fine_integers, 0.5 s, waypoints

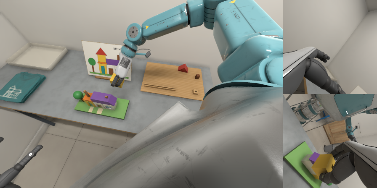R 446 -163 218, 37 29 -88, -62 78 0, 44, tips 15 16 124, 21 75 125, 4 76 125. L 367 231 276, 69 -73 -1, -71 -66 -25, 96, tips 15 12 123, 21 -106 124, 4 -106 125. Base. Head -38 58. Camera 100 -43 640, 42 -33 -85, -62 -79 0
44577,-16288,21830,-8800,25207,2171,4437,1508,1601,12438,2084,7505,12538,366,7571,12514,36658,23148,27639,17114,-10143,18977,9600,1514,1192,12311,2122,-10561,12426,406,-10615,12531,0,0,0,-6643,10135

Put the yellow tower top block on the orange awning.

50151,-5230,25420,-9219,25061,2306,2988,1808,4101,11938,2102,5940,12227,390,6706,12307,36646,23153,27695,17103,-10144,18977,9600,1513,1192,12311,2123,-10561,12426,406,-10614,12531,8,12,2,-6640,10133
